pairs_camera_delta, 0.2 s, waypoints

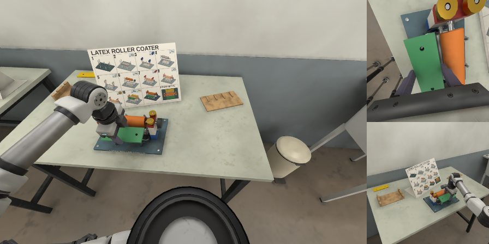R -240 43 574, 1 50 86, 8 -86 50, 63. Base. Head 4 50. Camera 572, 0 -64 -77

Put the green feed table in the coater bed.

position x=+0 y=+4 z=+4 rotation rx=+0.5 ry=-0.4 rz=+0.3 grip=-12
